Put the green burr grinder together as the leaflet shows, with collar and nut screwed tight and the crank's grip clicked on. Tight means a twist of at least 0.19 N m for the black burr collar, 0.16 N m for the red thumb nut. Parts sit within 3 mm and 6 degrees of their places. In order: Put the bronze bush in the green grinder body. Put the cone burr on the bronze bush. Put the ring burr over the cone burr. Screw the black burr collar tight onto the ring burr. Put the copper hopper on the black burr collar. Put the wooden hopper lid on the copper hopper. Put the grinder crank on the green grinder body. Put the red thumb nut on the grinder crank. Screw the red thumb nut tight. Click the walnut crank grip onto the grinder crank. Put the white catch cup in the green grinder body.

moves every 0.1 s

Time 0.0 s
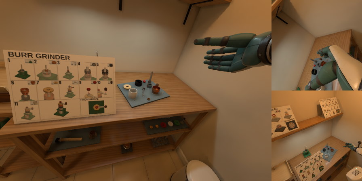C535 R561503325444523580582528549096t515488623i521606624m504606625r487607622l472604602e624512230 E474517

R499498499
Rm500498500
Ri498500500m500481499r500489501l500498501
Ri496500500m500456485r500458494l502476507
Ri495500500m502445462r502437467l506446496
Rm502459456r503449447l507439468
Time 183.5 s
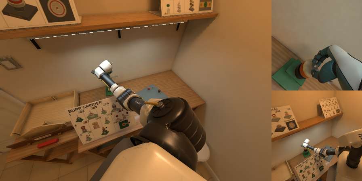C549 R440639415504599509458493591016t515531624i525563626m506561625r490543556l478542551e493601322 E445549

hold
hold
Rt502509498i498492498m500498500
R500498498t500499500i500499500m500499500
Rt500498500i500502500m500502500
Rt500496500i500504500m500504500
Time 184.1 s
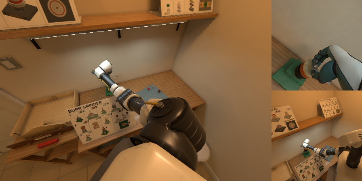C549 R440639415504599509458493591020t514529624i525565626m506562625r490543556l478542551e493601322 E445549

Rt500490500i500511499m500512500r500499502l500499501
R501497499t501490500i499509499m500512500r500497503l500500503
R501497499t501495500i499505499m500508500r500498506l500499503
Rm500502500r500499504l501498506
R500496499r500500503
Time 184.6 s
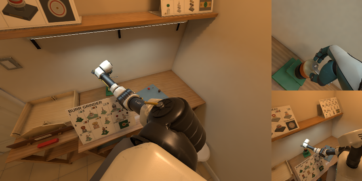C549 R440639415504599509458493591038t515520624i524574625m506574625r490540562l478540556e493602322 E445549

R500489499r500500502l500500503
R501479498r500500502l500500502
R502466498r500500502
R505458499500501500500t500499500i500501500r500500503
R517462500500504500500t500504499i500498500m500498499r500500502
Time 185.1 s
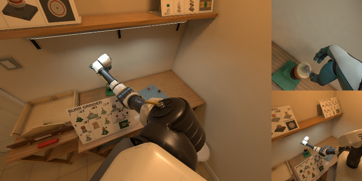C549 R441625415504599510459493591038t515520624i524574625m506574625r490540565l478539559e494600324 E445549

R532474500499507500500t500502500m500498500l501500501
R544495500499510500500t500506500m500497500l501500500
R549511501499511501500t501511498i499495499m500494499r500500497l501500497
R551521501499513501500t500502500i500499500m500499500r500501500l500499500
R550520502499513501500t499496501r500500501l500500501
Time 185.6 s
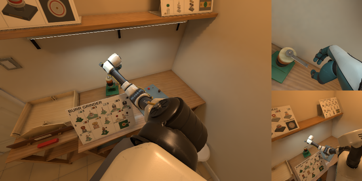C549 R464627416504600507478494597026t516528623i523570625m506569625r490540565l479539558e510605326 E445549

R549522501499514500500m500503501
R549522501499515500500
R549523500499515501500t500498500
R549523501499516501500
R549524501499516501500
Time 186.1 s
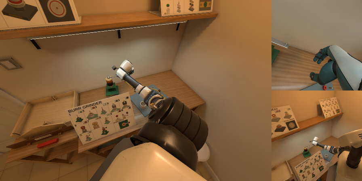C549 R490640417504600504505496600034t515522624i524571625m506571625r490540566l479539560e532608326 E445549

R549525501499517501500
R549525501499517501500
R547525501499518501500
R547526502499518501500
R546526501499518501500
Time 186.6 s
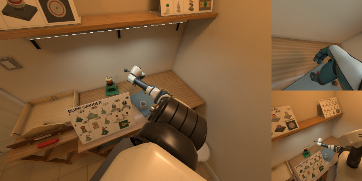C549 R515654418502600501536498593034t515522624i524571625m506571625r490540566l479539560e546606325 E445549

R547526501500519501500
R546526501500519501500
R545526501500519501500
R540525501500517501500
R529525500500513501500
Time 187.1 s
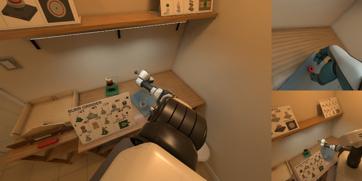C549 R537669420500600500564500577034t515522624i524571625m506571625r490540566l479539560e549605324 E445549

R518524499500509500500
R508521499
R502517498
R500509498
hold
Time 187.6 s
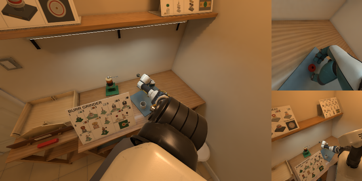C549 R541678419500600500568500574034t515522624i524571625m506571625r490540566l479539560e543608324 E445549

hold
hold
R501503499t500503500m500499500
R501509499t501507499i500498500m500497499r500500498l500500499
R500511499t500502500i500500501m500499500r500501500l500500499
R499510498t500506499i500497500m500497499r500500499
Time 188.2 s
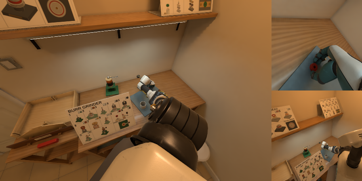C549 R541682420500600500568500574028t515526624i524570625m506570625r490540565l479539559e539608325 E445549

Rt500498500i500499500m500500501r500500501l500500501
R500500498
hold
Rt500503501i500496500m500495500
Rt500503500
Rt500504500i500496500m500494499
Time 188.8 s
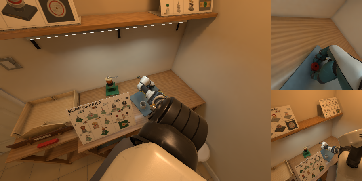C549 R541684420500600500568500574025t515526624i524567625m506567626r490540566l478539560e537608325 E445549

Rt500504500i500495500m500494500
Rt500499500i500500501m500495500
Rt500501500i500499500m500500499
Rt500507498i499498499m500499498r500500499l501500499
Rt501513497i499495498m500497498r500500497l501500497
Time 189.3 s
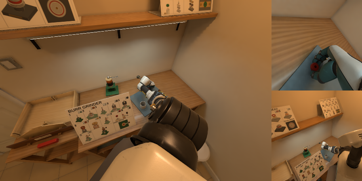C549 R541684420500600500568500574020t515528624i524564626m506562625r490540566l479539560e537608325 E445549

Rt501509498i499496499m500497499
Rt501508498i500495499m500496499r500500497l501500497
Rr500500497l501500497
Rt501508498i499494498
Rt501509498r500500497l500500498
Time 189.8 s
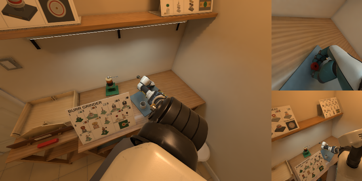C549 R541684420500600500568500574019t515529624i524564626m506562625r490540561l479539555e537608325 E445549

Rr500500497l500500498
Rm500496499l500500498
Rt501510498r500501498l500501498
R500492499t501511497
R500483499r499501499l500501499
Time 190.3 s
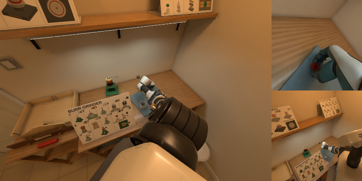C549 R541683420500600500568500574018t515529624i523564625m506562625r491541558l479540552e538608325 E445549

R499472499m500495498r499501499l500501499
R498463498i499494498
R493459497500498500500t501511497i499493499r500501499l500501499
R485458497500495500500r500501499
R474460497500490500500t501512497
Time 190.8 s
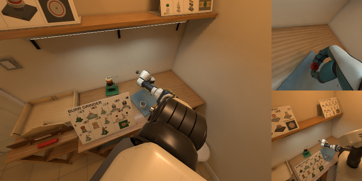C549 R539668419500600500566499575018t515530624i523564626m506562625r490542557l478541551e551604324 E445549

R462464497499486500500i499493498r500501499
R453468497499483501500
R448470497500482501500
R448472497500481500500
R448474497500481500500
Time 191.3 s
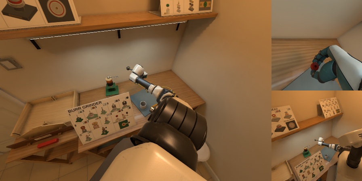C549 R517651418500600500543500590018t515530624i523564626m506562625r490543556l478542551e549604326 E445549

R448475497500481500500
R447475497500480500500
R446476497500480500500
R447478496500481501500
R447480496500481501500
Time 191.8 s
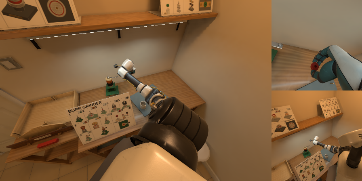C549 R490639417500600500509500600018t515530624i524564626m506562625r490543556l478542551e531607327 E445549

R447481496500480500500
R446482496500480500500
R446483496500480500500
R447484497500480500500
R447484497501480501500
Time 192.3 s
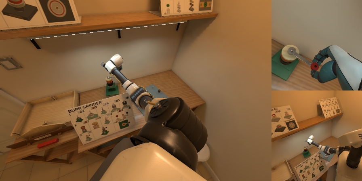C549 R462631416500600499474501597018t515530624i524564626m506562625r490543556l478542551e509603328 E445549

R449487496501481501500
R454491496501483501500
R466498496500488500500
R482507497500493500500
R494511498
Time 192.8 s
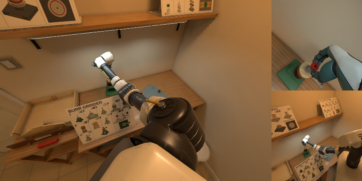C549 R440628415500600500448501585018t515530624i524564626m506562625r490543556l478542551e494596328 E445549

hold
hold
hold
hold
R501500499
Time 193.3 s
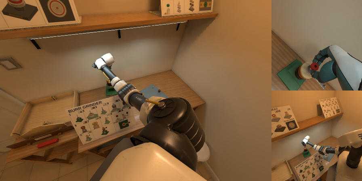C549 R439630415500600500447500585018t515530624i524564626m506562625r490543556l478542551e494596327 E445549

R502501499
hold
hold
hold
R501499498
R501501498
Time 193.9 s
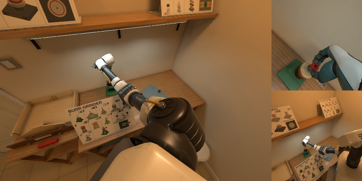C549 R440631415500600500447500585018t515530624i524564626m506562625r490543556l478542551e495596327 E445549

R501503498
R501503498
R500503498
R500503498
R500502498
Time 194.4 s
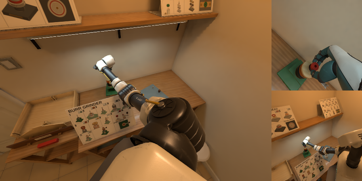C549 R440634415500600500447500585018t515530624i524564626m506562625r490543556l478542551e495597327 E445549

hold
R500499498
hold
hold
R500498498500506500500
R499497498500513500500
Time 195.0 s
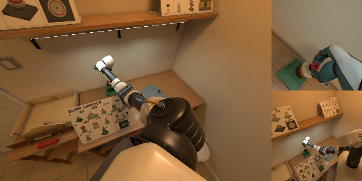C549 R440634415500600500451500587018t515530624i524564626m506562625r490543556l478542551e494597327 E445549

R499497497500526500500
R500497498500537500500
R500497498500543500500
R499497498501542500500t502509498i500496499m499495498
R500497498501535499500t501503499i500499499m500498499
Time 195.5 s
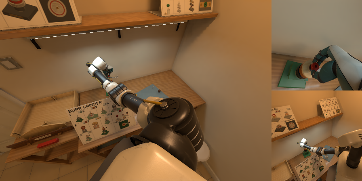C549 R440634415500600500514500599018t514529624i524564626m506562625r490543556l478542551e484592323 E445549

R500497498501524499500t500499500i500501500m500501500
R500497498500507500500t500497500i500503500m501503500
R500497498500492500500t501496500i500504500m500504500
R501497499500474500500t501497500
R501497499500460500500t500499500
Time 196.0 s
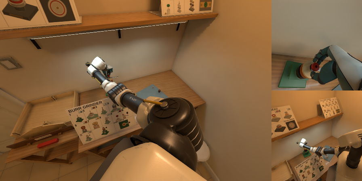C549 R440634415500600500503500600027t514525624i524568625m506567625r490543556l478542551e483591323 E445549

R502497499501454500500m500502500r500500501
R501498499501452500500t501500500m500501500r500497503l500499501
R500498499500452501500t501500500r500498506l501498505
R500497499499453501500r500499504l500498504
R500497499500455501500r500500506l501498504
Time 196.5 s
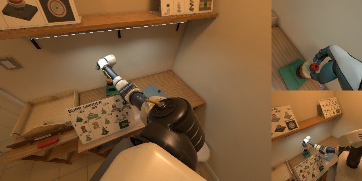C549 R439634415501600500428501569028t515525624i524568625m506568625r490540561l478540555e496595329 E445549

R500497499500457501500t500502500i500497500m500497500r500500505l500499505
R500497499500465501500t500505500i500495500m500495500
R500496498500474501500i500495500m500495500r500500502
R501497497500488500500t500499500i500495500m500495500
R500497498500503500500t500504499i500499499m500499499
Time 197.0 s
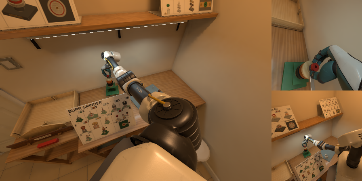C549 R439634415500600500405500531022t515526625i524563626m506563626r490540566l478539559e494581336 E445549

R501498498500519500500t500509498i499498499m500498498r500500498l501501498
R501498497500532500500t501515496i499496498m500496497r500500497
R501497497500539500500l501501497
R500497498500544500500i499494499m499494499r500500497
R500497498501547500500t503512497m499493498r500500497l500500498
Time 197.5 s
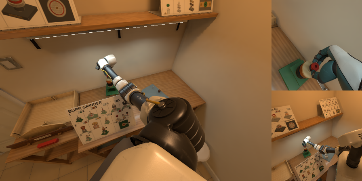C549 R439634415500600499441501581019t514529624i524563625m506564625r490540562l479540556e496595329 E445549

R500497498501547500500l500500498
R500498498501548500500i499494498r500500497l500500498
R500498498500548499500
R500497498500543499500t501507498i499497499m500496499r500500499
R500497498500533499500t500501500i500499500m500499500r500500501l500500501
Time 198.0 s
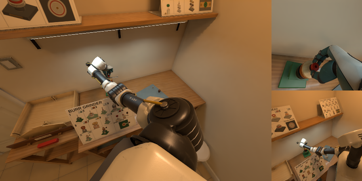C549 R440634415499600500511500599019t515528624i524563625m506563625r490540559l479540554e483591323 E445549

R501497498500519499500t500498500i500502500m500502500
R501497498500503499500t500497500i500504500m500504500
R501498498500486500500
R501498498500469500500i500503500r500500501
R502498498500458500500t501500500m500501500r500500502l500500502
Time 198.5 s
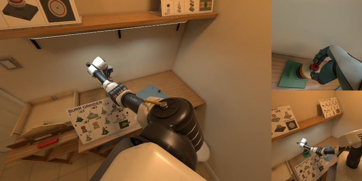C549 R440634415500600500499500600027t514525624i524567625m506567625r490540561l479540555e484592323 E445549

R501498499500453500500m500501500
R500498499500452500500r500500502l500500503
R499497499500452500500r500500502
R500497498500453501500r500500502
R500497499500456501500r500500502l500500501
